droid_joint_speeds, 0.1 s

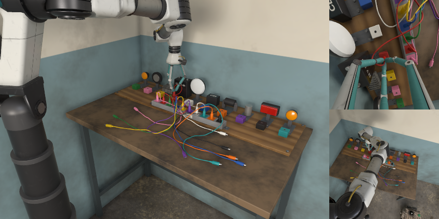R joints 78 39 -104 61 92 -67 -79, 675 -382 79, 0 0 -100, -21 98 0, 1, tips 0 -7 199, 6 4 199, -6 3 199. Torso joints 495. Base. Camera -589 -516 608, 88 13 -46, 14 -99 -1

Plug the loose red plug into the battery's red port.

[-0.05, -0.03, 0.01, -0.06, 0.00, 0.03, -0.03, 1.00, 0.000, 0.000, 0.000, 0.000, 0.000, 0.000, 0.000, 0.000, 0.000, 0.000, 0.000, 0.000, 0.00]
